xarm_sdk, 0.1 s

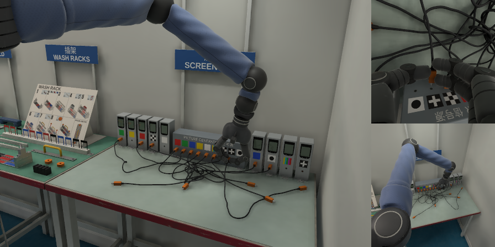R 429 -894 55, 22 14 -96, 49 84 24, 3, tips 0 -15 159, 15 8 161, -15 13 160. Base. Camera -600 -590 543, 95 -12 -30, -12 -99 2
arm.set_servo_cartesian([428.5, -894.3, 55.1, 166.2, 6.5, 148.2])
arm.set_gripper_position(17)
arm.move_thumb(0.0, -15.2, 158.7)
arm.move_index(15.2, 7.6, 160.8)
arm.move_middle(-15.2, 13.2, 159.8)
base.move(0.0, 0.0, 0.0)

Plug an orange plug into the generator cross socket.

arm.set_servo_cartesian([442.1, -898.0, 41.6, 166.1, 6.6, 148.1])
arm.set_gripper_position(0)
arm.move_thumb(0.0, 3.3, 145.5)
arm.move_index(15.2, -9.2, 149.7)
arm.move_middle(-15.2, -2.5, 151.5)
base.move(0.0, 0.1, 0.0)
